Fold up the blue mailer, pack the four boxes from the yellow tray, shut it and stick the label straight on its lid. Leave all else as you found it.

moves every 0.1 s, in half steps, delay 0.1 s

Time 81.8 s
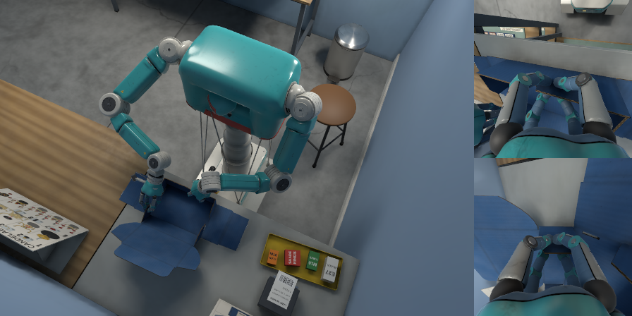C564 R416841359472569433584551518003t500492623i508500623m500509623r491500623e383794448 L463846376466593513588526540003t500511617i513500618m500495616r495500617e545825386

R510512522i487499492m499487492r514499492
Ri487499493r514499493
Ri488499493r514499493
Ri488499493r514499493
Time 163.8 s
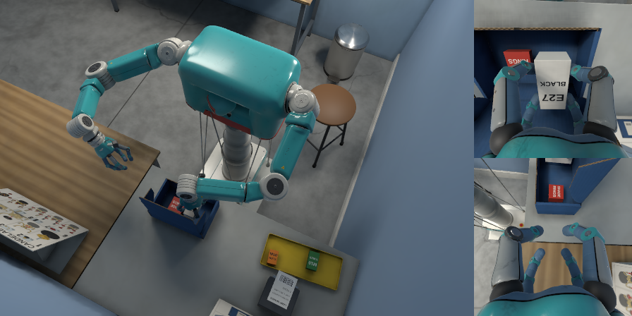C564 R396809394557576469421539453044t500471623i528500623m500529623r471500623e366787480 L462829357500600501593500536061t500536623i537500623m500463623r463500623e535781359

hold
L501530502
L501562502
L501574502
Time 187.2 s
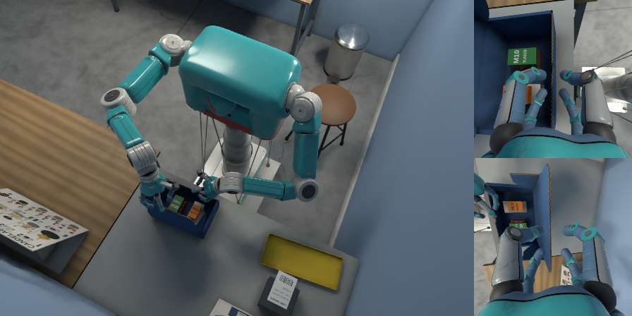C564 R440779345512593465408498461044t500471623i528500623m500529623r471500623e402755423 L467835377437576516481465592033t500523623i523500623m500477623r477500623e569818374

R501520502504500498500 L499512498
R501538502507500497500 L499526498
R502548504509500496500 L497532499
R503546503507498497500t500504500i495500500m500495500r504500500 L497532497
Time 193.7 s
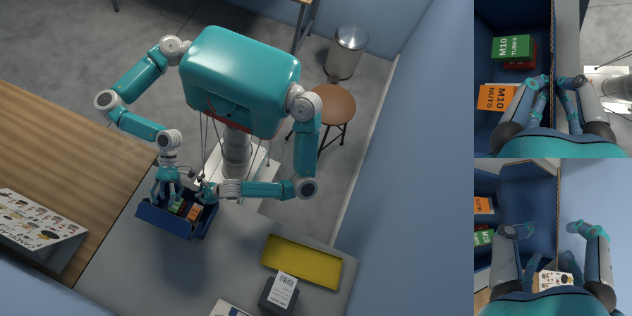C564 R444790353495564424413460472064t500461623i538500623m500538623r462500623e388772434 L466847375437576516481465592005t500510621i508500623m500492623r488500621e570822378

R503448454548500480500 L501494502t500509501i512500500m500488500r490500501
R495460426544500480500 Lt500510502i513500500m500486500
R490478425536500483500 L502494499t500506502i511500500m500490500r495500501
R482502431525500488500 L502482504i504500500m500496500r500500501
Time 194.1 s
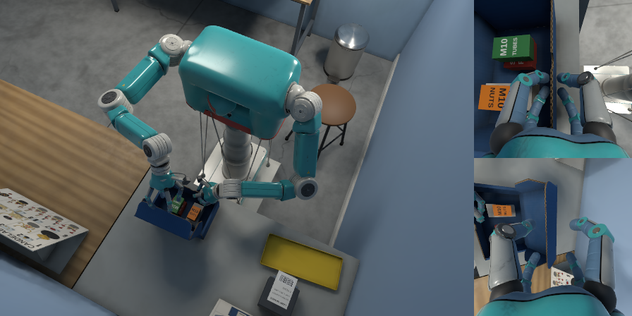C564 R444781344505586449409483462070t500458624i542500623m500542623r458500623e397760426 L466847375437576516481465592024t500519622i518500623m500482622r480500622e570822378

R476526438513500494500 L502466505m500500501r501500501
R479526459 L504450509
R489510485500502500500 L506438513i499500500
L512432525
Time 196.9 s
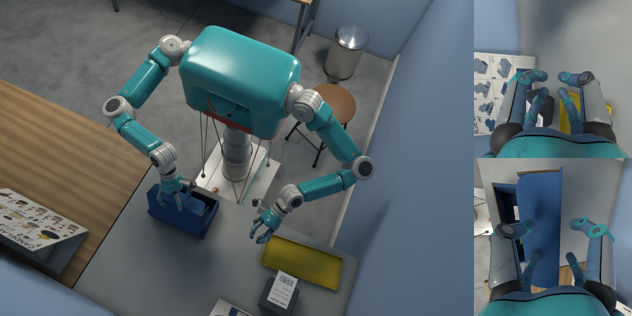C564 R451802355511592463408496461070t500458624i542500623m500542623r459500623e398770426 L526831326443559443458539582026t500519623i520500623m500481623r480500623e620802388

R512544525510500493500r497500501 L596494430462488500500
R511546524511500495500 L599490433462488500500
R512546525509500496500 L598488436462488500500
R512544527 L593486440464488499500
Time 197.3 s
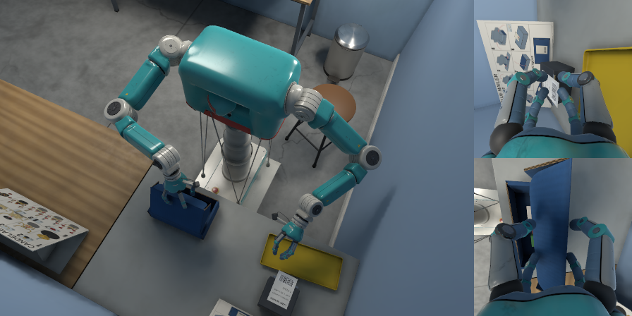C564 R453812360515594470408502461071t500458624i542500623m500542623r457500623e397776428 L547829311448541425453559565026t500519623i520500623m500481623r480500623e628801398

R513544529495500502500 L560492464478492499500
R513542529485500507500 L521494488
R511542530476500511500r502500500e482528524
R511540530469500514500e484526523 L498498501
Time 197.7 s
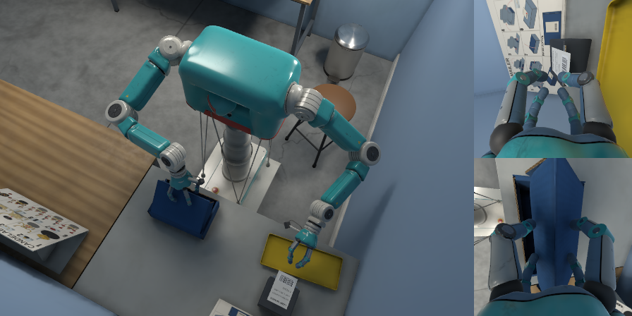C564 R456821366512593464408497461072t500458624i542500623m500544623r454500624e395783431 L557828304452531418450568555026t500519623i520500623m500480623r480500623e629804404

R512540527473500512500r504500500
R511538524483500506500m500497500r505500499
R506532517505500496500
R502524510524500489500r506500499
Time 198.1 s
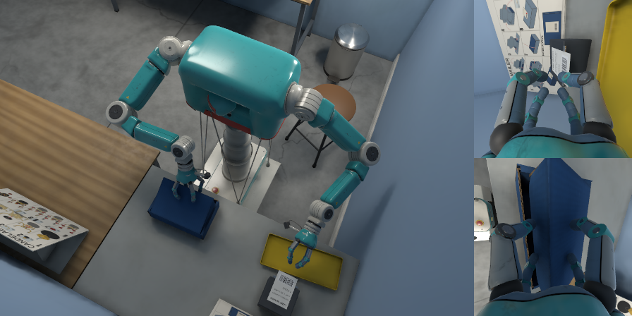C564 R458829371506587450409485462073t500458624i542500623m500545623r455500623e393789435 L557828304452531418450567555026t500519623i520500623m500481623r480500623e629804404

R502514504533500485500m500495500
R502508504535500484500
R502506504535500484500m500495500r505500500
R502506504535500484500m500495500
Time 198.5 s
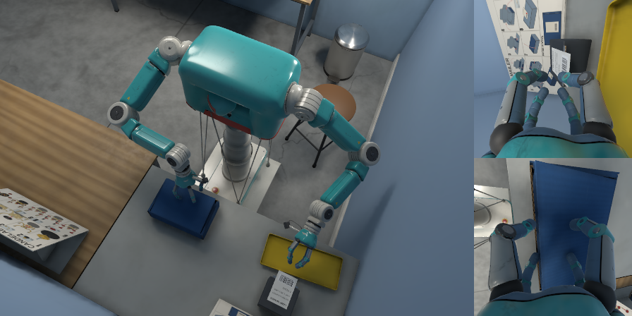C564 R458833373515595472408503461072t500458624i542500623m500543623r458500623e395790434 L557828304452531418450567555026t500519623i520500623m500481623r480500623e629804404

R501504502535500484500r500500501
R501502497533500485500r498500500
R501500497519500489500
R501498502506500495500r498500500
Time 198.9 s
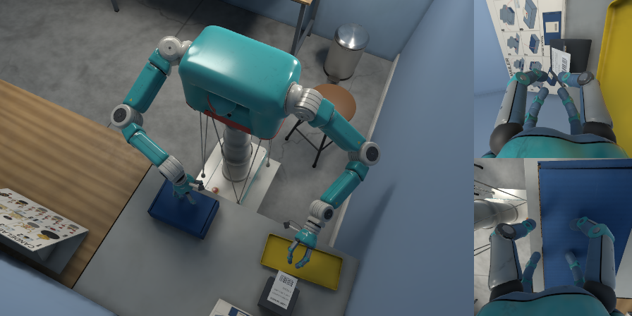C564 R459834373525597495409522464069t500458624i542500623m500540623r459500623e399789431 L557828304452531418450567555026t500519623i520500623m500481623r480500623e629804404

R499498503m500499500
Rm500501500
hold
R500502500502502499500
R500506500504502498500m500503501
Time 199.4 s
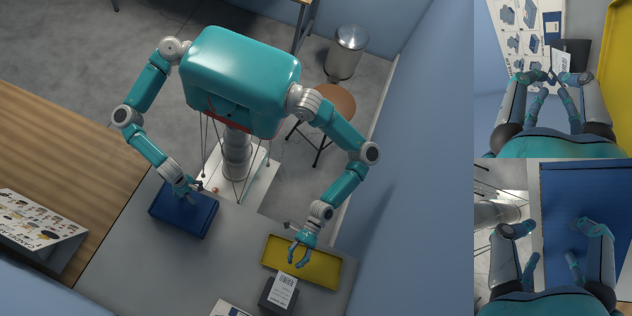C564 R459834373527596496410524464068t500458624i542500623m500539623r458500623e399790431 L557828304452531418450567555026t500519623i520500623m500481623r480500623e629804404

R500508500505500498500
R501510502505498498500m500504501
R500510500505500498500m500505501
R500510500505500498500m500505500
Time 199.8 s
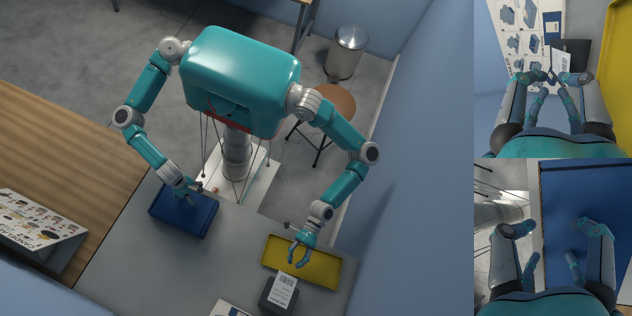C564 R459836373528596499410526465068t500458624i542500623m500539623r458500623e400790431 L557828304452531418450567555026t500519623i520500623m500480623r480500623e629804404

R501512502505500498500m500506501
R501516502507500497500m500508501
R500498500500500500500
R503498503m500510503
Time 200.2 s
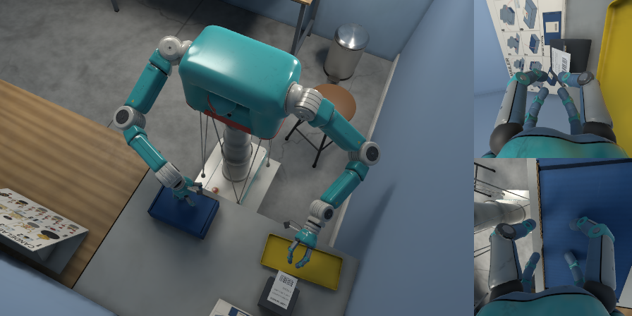C564 R458836373528596503410528466066t500458624i542500623m500537621r458500623e401790430 L557828304452531418450567555026t500519623i520500623m500481623r480500623e629804404

R501500502499500498500m500510502
Rm500509502
hold
Rm500509501
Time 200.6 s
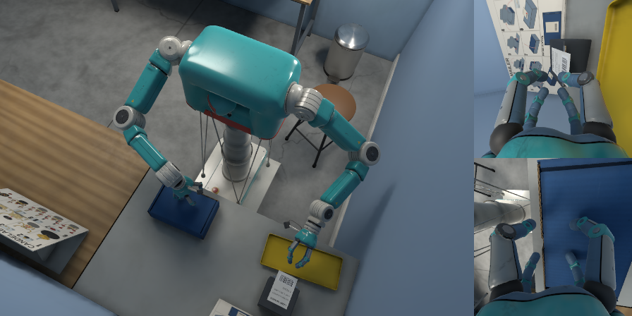C564 R459835373528596502410527466070t500458624i542500623m500541623r458500623e401790430 L557828304452531418450567555026t500519623i520500623m500481623r480500623e629804404

Rt500501500i499500500m500506501r501500500
R495482498498498501500t500505500i495500500m500497501r505500500 L498514496
R483448488494496505500m500496500 L495540489
R466432469482492515500t500501500i498500500m500497500r502500500 L493554484
R445444452474486525500t500509498i487500497m500486497r513500497 L492552482
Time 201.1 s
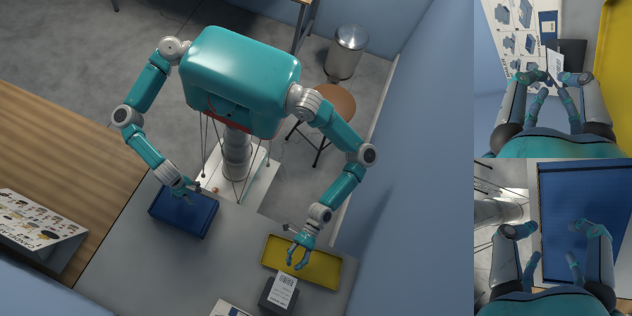C564 R456829371525597499410523463064t500462624i538500623m500539624r461500623e400787429 L556834302452531418450567555026t500519623i520500623m500481623r480500623e627807404

R432456443468482530500t500501500i499500500m500498500r501500500 L488536479
R429460440466482531500t500508498i490500498m500490498r510500498 L487516475
R431462441466482531500t500498501i504500501m500503501r496500501 L488502475
R431462441468482530500t500498500 L489498476m500501500
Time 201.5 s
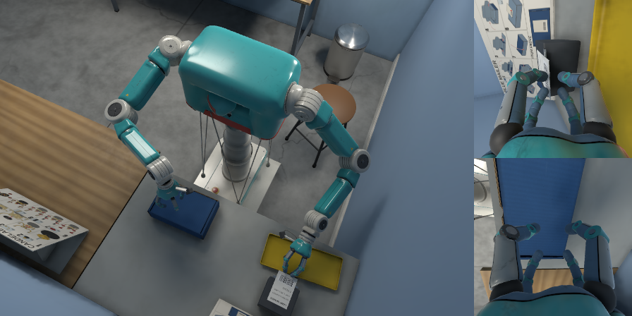C564 R442820358506597478414493450052t500467622i532500622m500532623r468500622e397778428 L554841297452531418450567554026t500519623i520500623m500481623r480500623e621811400

R447470456476486524500m500505501 L492496482t500492500i492500500m500510500r509500500
R476486482488494512500 Lt500494499i495500498m500506497r506500498
Lt500486493i480500489m500521488r521500489
Lt500496501i496500501m500506500r505500500
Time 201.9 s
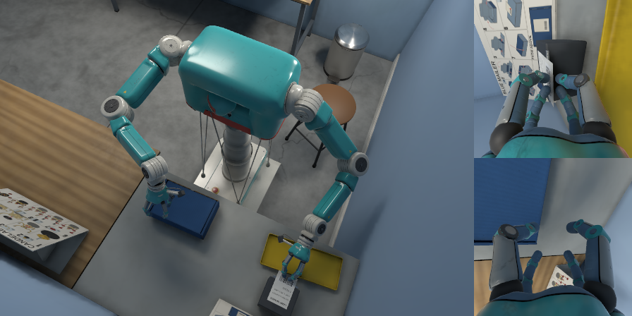C564 R433816350495593464420474446059t500464623i536500623m500536623r464500623e395773429 L553840294452531418450567554014t500514622i515500622m500486623r486500622e619811397

Lt500499502i500500503m500496502r500500502
Lt500502501i501500501m500501500r499500501
Lt500490492i483500487m500519486r518500487
L499500498t500477482i466500470m500536469r534500470
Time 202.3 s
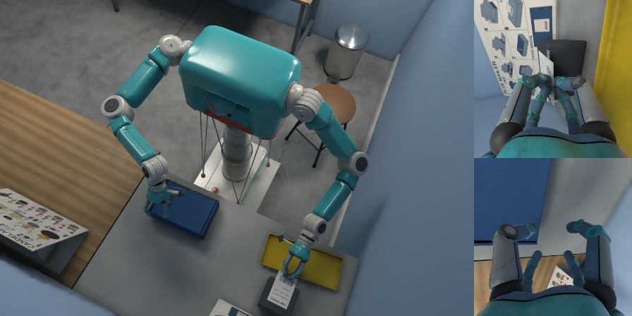C564 R433816350495593464420474446059t500464623i536500623m500536623r464500623e395773429 L553840294452531418450567554008t500510622i511500622m500488622r490500621e619811397

Lt500475480i465500468m500537466r534500468
Lt500476481i466500469m500536466r534500468
Lt500476480i466500468r534500467
Lt500477481
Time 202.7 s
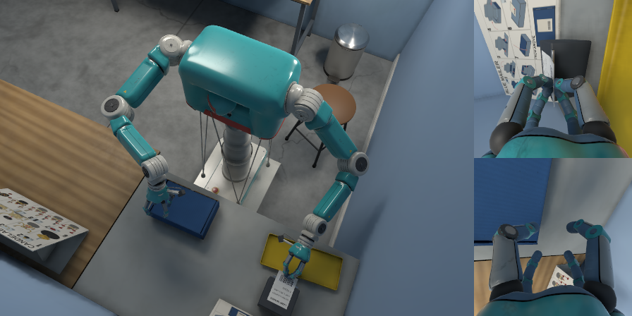C564 R433816350495593464420474446059t500464623i536500623m500536623r464500623e395773429 L553839294451529418450568553000t500506619i507500620m500493620r494500619e619811397

L502510504i467500468r533500468
L502508504t500478482i468500470m500533468r532500469
L502506504t500479483i469500471m500533469r531500471
L502504504t500479484i470500472m500532470r530500472
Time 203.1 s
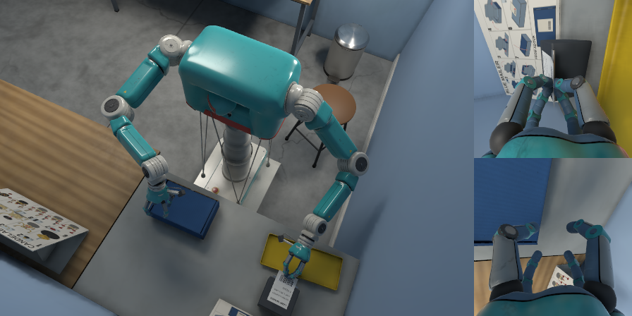C564 R433816350495593464420474446059t500464623i536500623m500536623r464500623e395774429 L553838294452529417450568553000t500506619i507500620m500493621r494500620e619811397

hold
R500496500 Lt500480485i470500474m500531472r530500473
Li471500475r529500474
Lt500481485m500530473r529500475
Li472500476m500530474
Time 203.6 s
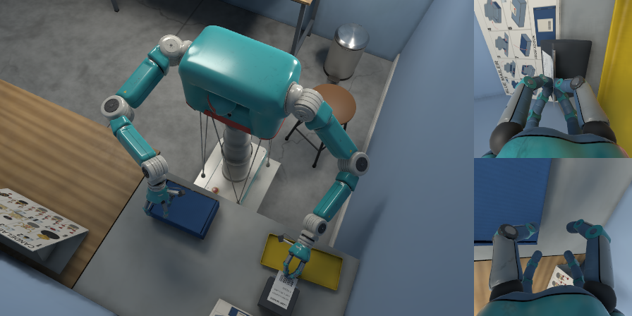C564 R433815350495593464420474446059t500464623i536500623m500536623r464500623e395773429 L553838294452529418450568554000t500506620i507500620m500493621r494500620e619811397

Lt500482486m500529475r528500476
Li473500477
R502500499 Lt500482487i473500478m500528476r527500477
hold
Li474500478r527500478
R500498500 Lm500528477
Lt500483487i474500479m500527477r526500478
L502496504
L502458505t500483488i475500480m500527478r525500479
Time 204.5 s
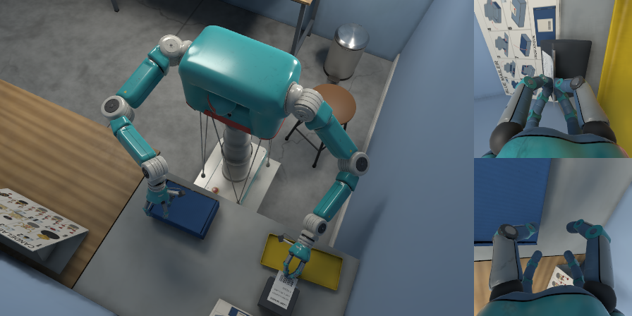C564 R433816350495593464420474446059t500464623i536500623m500536623r464500623e395774429 L553838294452529418450568554000t500506620i507500620m500493621r494500620e619811397

L498418510
L480400523502500499500t500486491i480500485m500522483r522500484e526450486
L454414534504500498500t500490493i485500489m500518487r517500488
L427446547505500498500m500518488
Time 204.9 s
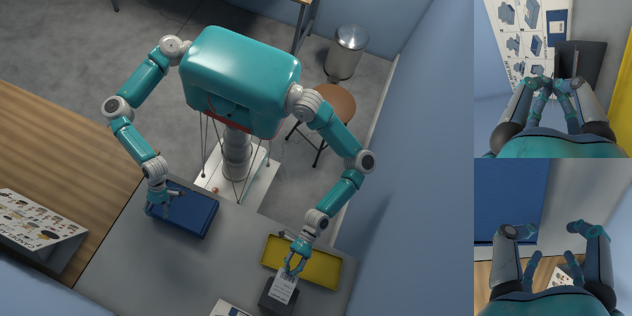C564 R433816350495593464420474446059t500464623i536500623m500536623r464500623e395773429 L551825296452531418450567555000t500506620i506500620m500493621r494500620e624803395

L408472558505500498500i485500490m500517488r517500489
L399488564505500498500e446552483
L397488564505498498500e437550478
L400490565505498498500
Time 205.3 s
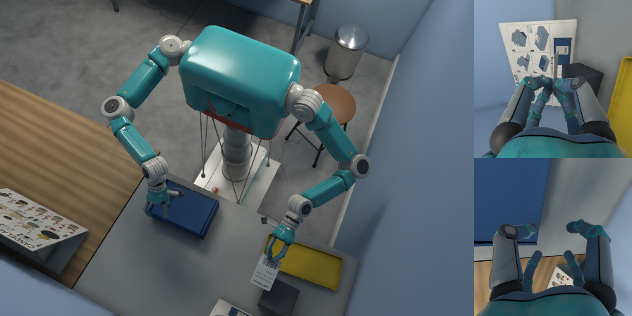C564 R433816350495593464420474446059t500464623i536500623m500536623r464500623e395774429 L533818307453535419451566557000t500506620i506500620m500493621r494500620e617809391

L402490564505500498500
L402492569505500498500
L403492571505500498500e406538481
L407494571507498497500e405532484
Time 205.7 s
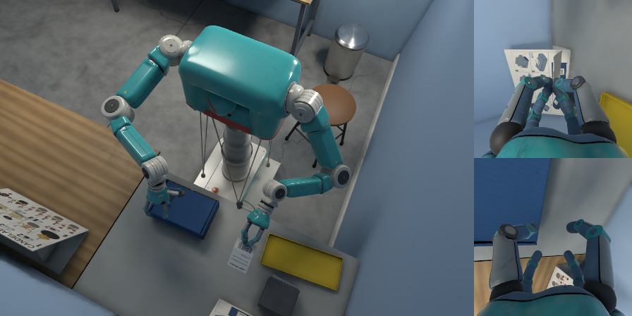C564 R433816350495593464420474446059t500464623i536500623m500536623r464500623e395773429 L511817321454539420452564559000t500506620i507500620m500493621r494500620e600820387

L412496571507498497500e404530491
L415498574505500498500e403528500
L417498573505500496500e404522506
L418500575505500498500e404518511
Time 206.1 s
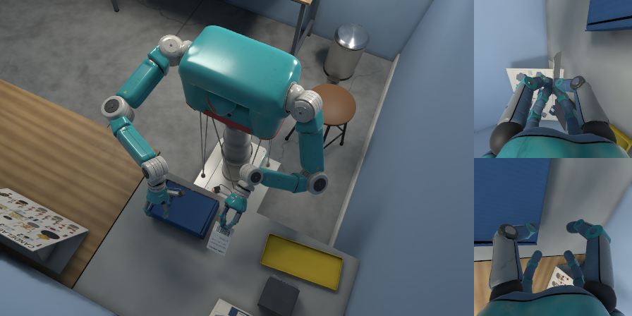C564 R433816350495593464420474446059t500464623i536500623m500536623r464500623e395774429 L492816336456544422452562562000t500506620i507500620m500493621r494500620e579826385

L420500576505500498500e406514516
L423502577505498498500e407510523
L422500580505498498500e407504527
L424502579505500498500e412500529
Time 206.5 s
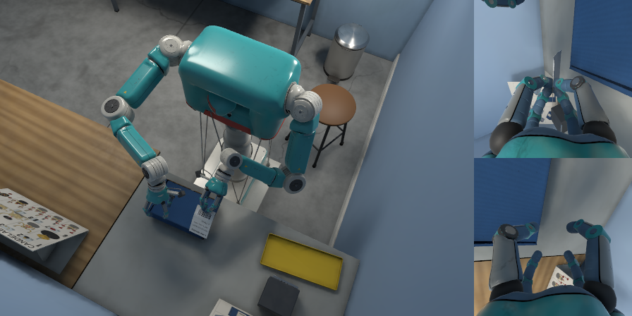C564 R433816350495593464420474446059t500464623i536500623m500536623r464500623e395774429 L474817352458548423453561564000t500506620i507500620m500493621r494500620e558829388

L424502579505500498500e415496535
L423502577505500498500t500489493i485501490m499517488r516501489e416492538
L431502571e427490538
L461500544502500499500i485501490m499517488r516501489e458494524
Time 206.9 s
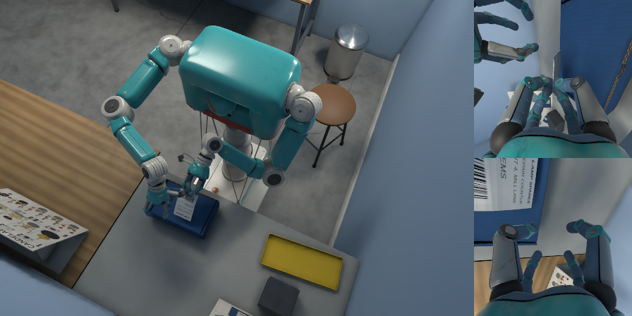C564 R433816350495593464420474446059t500464623i536500623m500536623r464500623e395773429 L457818368459552425454559566000t500506620i507500620m500493621r494500620e539828395

L487498515i485501490m499517488r516501489
Li485501491m499517489r516501490
Li486501491m499517489r516501490
Li486501491m499517489r516501490
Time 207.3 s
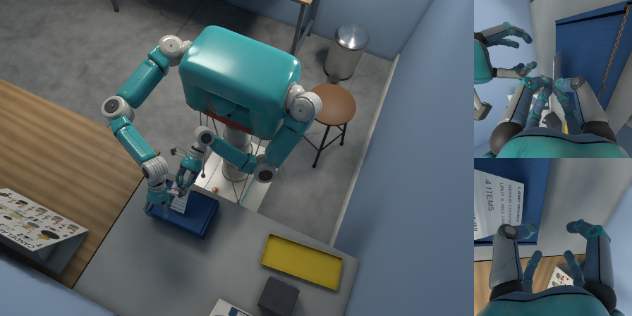C564 R433816350495593464420474446059t500464623i536500623m500536623r464500623e395774429 L452819374459553425454559566000t500506620i507500620m500493621r494500620e533827398

Li486502490m499517489r516501490
L503498501i486502490m499516489r515501490
L503498501i486502491m499516489r515501490
Li486502491m499516489r515501490
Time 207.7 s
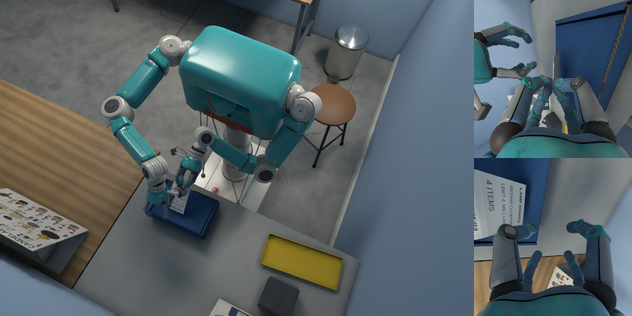C564 R433816350495593464420474446059t500464623i536500623m500536623r464500623e395774429 L452819374459553425454559567000t500506620i507500620m500493621r494500620e533827398

Li486502491m499516489r515501490
Li486502491m499516489r515501490
Li487502491m499516489r515502490
L501500502500498500500i487502491m499516489r515502490
L501504502500496500500i487502491m499516489r515502490
L499516503500496500500i487502491m499516489r515502491
L499530503i486502491m499516489r515502491
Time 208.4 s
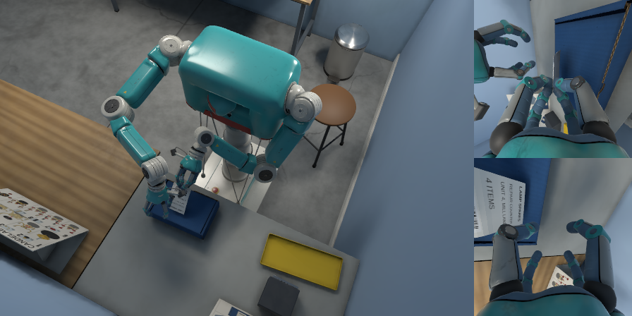C564 R433816350495593464420474446059t500464623i536500623m500536623r464500623e395774429 L452820374461553425453559566000t500506620i507500620m500493621r494500620e533828398

R513510500 L501540502500498500500i486502491m499516489r515502491
R530530497500498500500e517510490 L501542502i486502491m499516489r515502490
R541544494 L501544502i487502491m498516489r515502490
R543548493500498500500 L503546501i487502491m498516489r515502490
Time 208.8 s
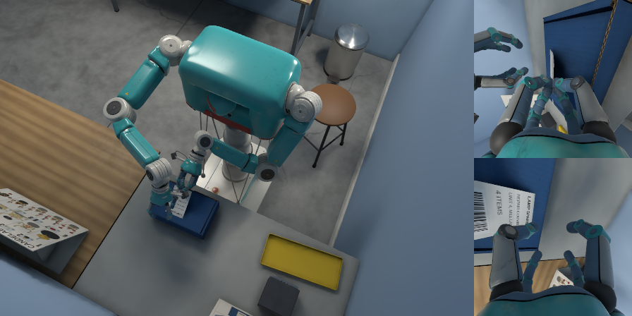C564 R437820349495593464420475445059t500464623i536500623m500536623r464500623e396775428 L451829374461553424452559565000t500506620i507500620m500493621r494500620e536830401

R531550497500498500500 L503534501i487502491m498516489r514502491e513506500
R517550499 Li487502491m498516489r514502491
R507544501 Li487502491m498516489r515502491
R503536501 Li487502491m498516489r515502491
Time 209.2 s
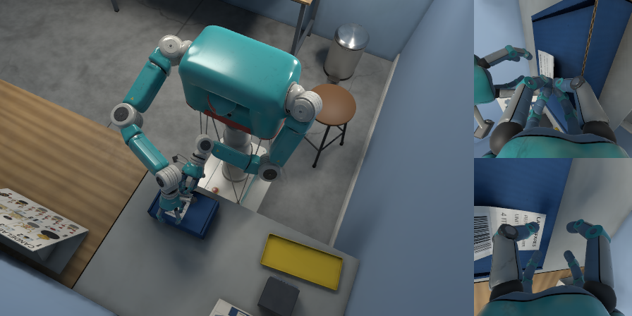C564 R442832348495593464421475445059t500464623i536500623m500536623r464500623e402780426 L452835374462553424452559565000t500506620i507500620m500493621r494500620e539831401

R501528502 Li487503491m498516489r515502490
R501520502 Li487503491m498516489r515502490
R499522503 Li487503491m498516489r515502490
Rt500498501 Lt499487491i484503489m498518487r517502488
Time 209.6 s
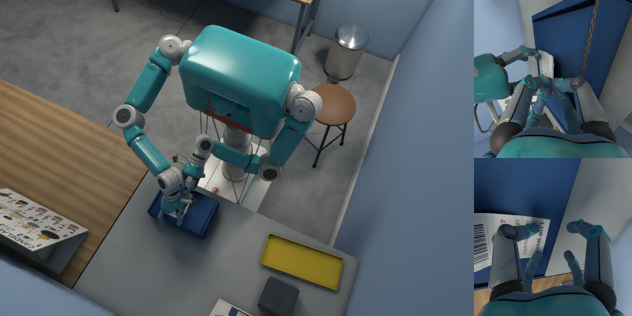C564 R443835348496593464421475444058t500465622i536500623m500536623r465500622e403783426 L452835374461553424452559565000t500506620i507500620m500493621r494500621e539831401

Lt499485490i482503487m498521485r520502486
Rt500497502r497500502 Lt499484488i479503484m498523482r522502483
Li480502485m498522483r521502484
Rt500496502r496500502 Lt500492495i490501494m499511493r511501494
Lt500501500i501500500m500499500r500500501
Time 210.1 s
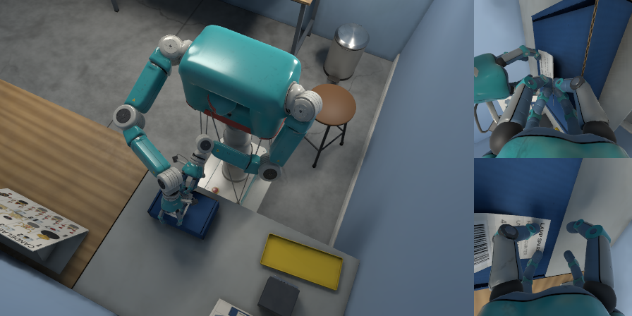C564 R443835349496593464421475444057t500466622i536500623m500536623r466500622e403783426 L452835374461553424452559565000t500506620i507500620m500494621r494500620e539831401

Rt500495502r495500503 Lt500502500i502500500m500498500r498500500
L498498501t500503500i503500500m500497500r497500500
Rr494500503 Lt500504500i504500500m500497500r496500500
Rt500494502 Lt500504500m500497500r496500500
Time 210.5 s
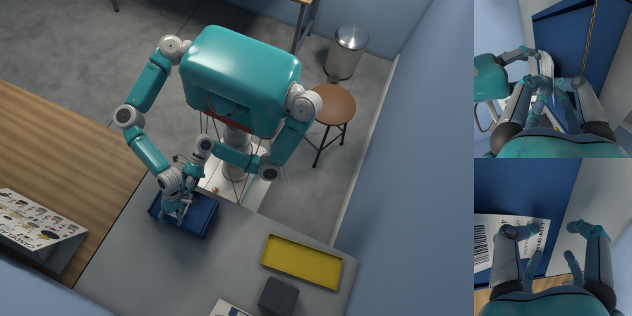C564 R443835349496593464421475444057t500466623i536500623m500536623r466500623e403783426 L452835374462553424452559565003t500507620i509500620m500491621r493500621e539831401

Rr493500502 Lt500505501r495500501
R498520501498500501500t500493502 Li501500500r495500501
Rr492500502 Lt500505502
L499498503t500505502i499500500r495500502
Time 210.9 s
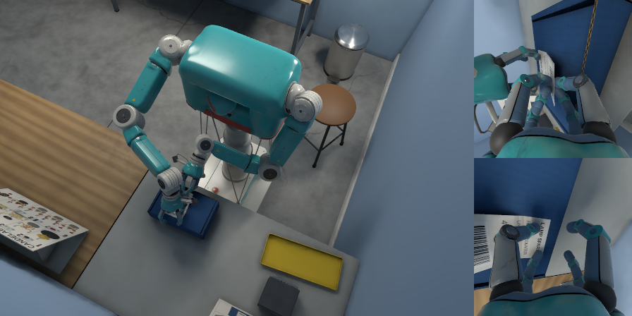C564 R443835349496593464421475444057t500465623i536500623m500536623r466500623e403783426 L452835374462553424452559565007t500509619i512500621m500489621r491500620e539831401

Rt500492501r491500502 L502496504t500505502r495500502
L502496505t500505502r495500502
Rt500491501r490500502 L501496508t500505502r495500502
hold
